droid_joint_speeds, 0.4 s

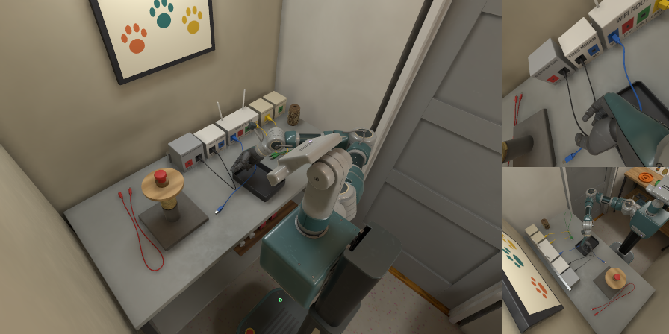R joints 71 75 -75 120 -96 47 -73, 502 -142 105, 6 88 -47, 70 -37 -61, 14, tips 15 27 125, 15 67 125, 6 44 74, -10 41 66, -21 39 59. Torso joints 612. Base. Camera -103 376 961, 48 -49 -73, -70 -72 2

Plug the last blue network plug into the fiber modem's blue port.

[-0.06, -0.10, -0.06, 0.28, -0.60, -0.03, -0.09, 0.86, 0.000, 0.000, 0.000, 0.000, 0.000, 0.000, 0.000, 0.000, 0.000, 0.000, 0.000, 0.000, 0.000, 0.000, 0.000, 0.000, 0.000, 0.000, 0.000]
